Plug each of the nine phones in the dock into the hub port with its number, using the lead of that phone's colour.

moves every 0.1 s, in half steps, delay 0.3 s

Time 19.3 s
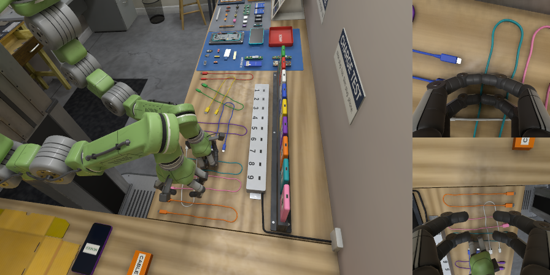C552 R465652322500600500402500518036t518474631i518526631m482526631r482474631e392613329 L481690369524597499497500400000t518506630i518495630m482493630r482507630e401640411

R496498504500498498500t500500501i500501500m500501500r500499500 L522406495500504492500
R498496510498492492500r500499501 L528398493500504490500
R501494518493482484500t500498500 L532400493499506488500
R501492526489470476500 L536402492497506488500
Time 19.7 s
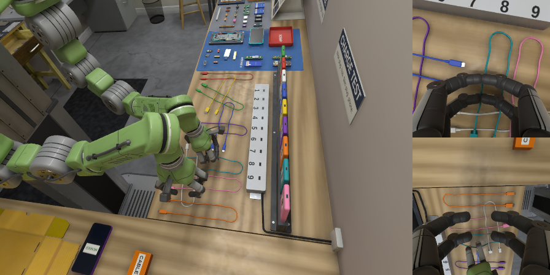C552 R465652322500600500402500518028t518477630i518522630m482522630r482478629e392613329 L483679368527596498495500400000t518506630i518495630m482493631r482507631e402638410

R501492534485460471500 L540406490497506488500
R504492538481452469500 L544412490500506490500
R504492538477446469500 L548418490500506490500
R504492536473446469500 L552422488499506488500
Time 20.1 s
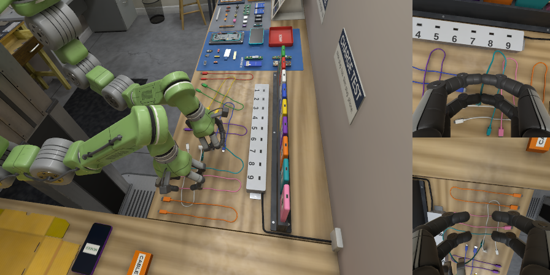C552 R466651325510599497401511505032t518476630i518524630m482524630r482476631e388618331 L490661367534594496491499400000t518506630i518495630m482493631r482507631e407630407

R504492536471446469500 L554426488499506488500
R504492538467446471500 L554430488497506488500
R504492538465448472500 L552434488497506488500
R504494536463452472500 L542444490498504490500
